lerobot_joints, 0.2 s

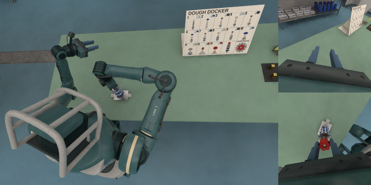R joints 103 11 -90 106 -77 89 135, 341 32 205, -1 0 -100, -64 -77 0, 34. L joints 37 18 2 119 45 -98 172, 534 202 273, 71 -44 -55, -54 -84 -1, 36. Torso joints 393. Base. Camera 101 -316 1074, 26 21 -94, 29 -95 -13
{"right_j1.pos": 102.7, "right_j2.pos": 11.0, "right_j3.pos": -90.1, "right_j4.pos": 106.4, "right_j5.pos": -77.0, "right_j6.pos": 88.6, "right_j7.pos": 134.8, "right_grip.pos": 31, "left_j1.pos": 37.1, "left_j2.pos": 18.2, "left_j3.pos": 1.6, "left_j4.pos": 118.5, "left_j5.pos": 44.8, "left_j6.pos": -98.2, "left_j7.pos": 172.3, "left_grip.pos": 33, "t1.pos": 393.0, "forward.pos": 0.0, "left.pos": 0.0, "turn_left.pos": 0.0}

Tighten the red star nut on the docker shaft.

{"right_j1.pos": 104.5, "right_j2.pos": 11.0, "right_j3.pos": -92.0, "right_j4.pos": 106.5, "right_j5.pos": -75.8, "right_j6.pos": 86.6, "right_j7.pos": 161.4, "right_grip.pos": 45, "left_j1.pos": 37.2, "left_j2.pos": 18.2, "left_j3.pos": 1.6, "left_j4.pos": 118.5, "left_j5.pos": 44.8, "left_j6.pos": -98.2, "left_j7.pos": 172.3, "left_grip.pos": 33, "t1.pos": 392.9, "forward.pos": 0.0, "left.pos": 0.0, "turn_left.pos": 0.0}
